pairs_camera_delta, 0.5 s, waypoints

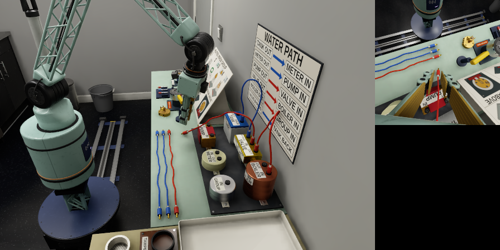R -9 -33 1126, -15 70 70, 37 -61 69, 24. Camera 701, 0 -84 -55

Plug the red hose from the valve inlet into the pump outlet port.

position x=+4 y=+15 z=+34 rotation rx=-3.4 ry=-5.3 rz=+9.8
